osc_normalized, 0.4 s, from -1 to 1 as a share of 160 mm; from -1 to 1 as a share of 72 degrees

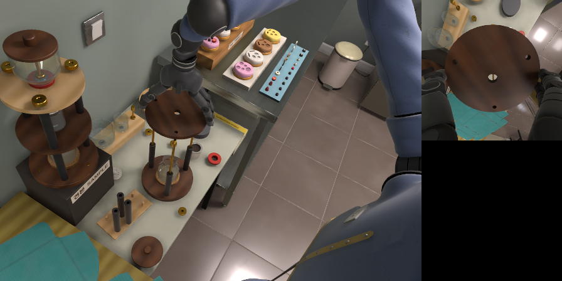R 702 3 1119, 0 -1 -100, -82 -57 0, 152, tips 0 -101 171, 15 103 171, -15 103 171. Camera 298 517 1816, 29 -56 -77, -75 -64 18

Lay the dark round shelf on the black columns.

[-0.005, 0.010, -0.053, -0.004, 0.005, -0.005, -1.00, 0.000, 0.000, 0.000, 0.000, 0.000, 0.000, 0.000, 0.000, 0.000]
